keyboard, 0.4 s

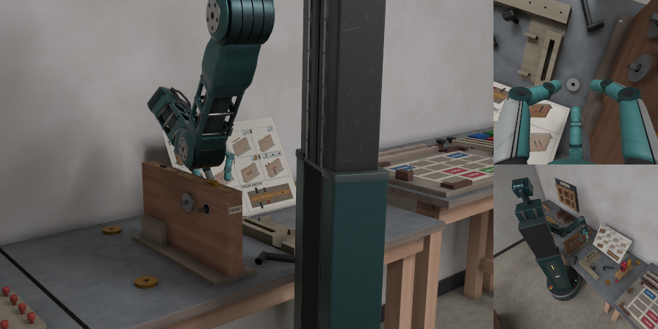R -85 419 1584, 28 96 -8, -87 21 -44, 53, tips 0 -35 153, 30 18 153, -30 17 153. Base. Camera 592, 0 23 97, 100 0 0

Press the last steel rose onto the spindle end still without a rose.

> d3 f70 w23 i5 e15 j12
